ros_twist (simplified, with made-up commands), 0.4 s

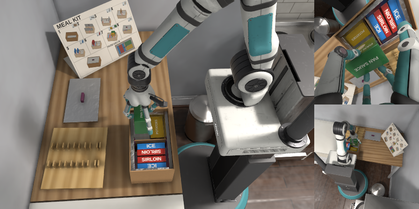R 423 -7 256, 0 0 -100, 100 0 0, 62, tips 0 -38 147, 102 -33 137, 23 32 146, -23 32 146, -100 -33 138. Base. Camera 421 544 1112, -6 -56 -83, -100 6 3

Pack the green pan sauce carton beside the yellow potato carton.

twist: {linear: {x: -0.002, y: -0.002, z: -0.054}, angular: {x: 0.00, y: 0.00, z: 0.01}}
gripper: {position: 0.047}
thumb: {thumb_x: 0.000, thumb_y: 0.000, thumb_z: 0.000}
index: {index_x: 0.000, index_y: 0.000, index_z: 0.000}
middle: {middle_x: 0.000, middle_y: 0.000, middle_z: 0.000}
ring: {ring_x: 0.000, ring_y: 0.000, ring_z: 0.000}
little: {little_x: 0.000, little_y: 0.000, little_z: 0.000}
cmd_vel: {linear: {x: 0.000, y: 0.000}, angular: {z: 0.000}}
